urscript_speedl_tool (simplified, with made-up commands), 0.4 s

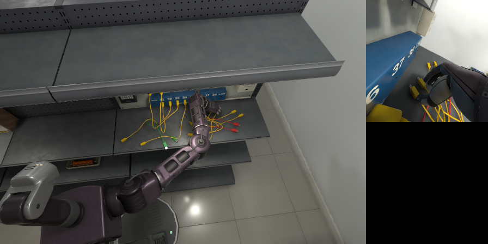R 170 901 609, 7 96 26, 100 -7 -3, 32, tips 13 17 104, 18 61 105, 3 62 105, -10 62 102, -23 64 92. Base. Camera 2001, -1 87 50, 100 1 0

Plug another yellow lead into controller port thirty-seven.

speedl(in_tool([0.016, -0.002, 0.062, 0.00, 0.00, 0.00]), a=5)
rq_move(175)
set_thumb([0.000, -0.003, 0.000])
set_index([0.000, 0.000, 0.000])
set_middle([0.000, 0.007, 0.000])
set_ring([0.000, 0.000, 0.000])
set_little([0.000, 0.000, 0.000])
set_base([0.000, 0.000, 0.000])
